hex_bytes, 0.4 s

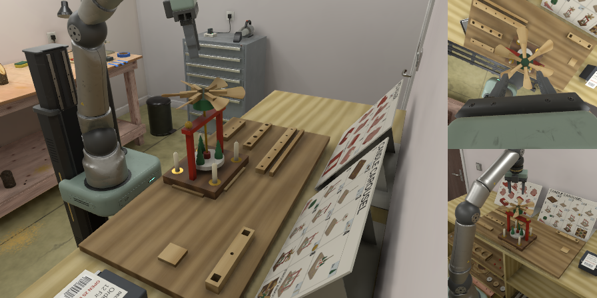R -71 168 794, 15 99 3, 2 2 -100, 60. Base. Camera 1381, -1 48 88, 100 1 0

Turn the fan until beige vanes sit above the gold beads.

done
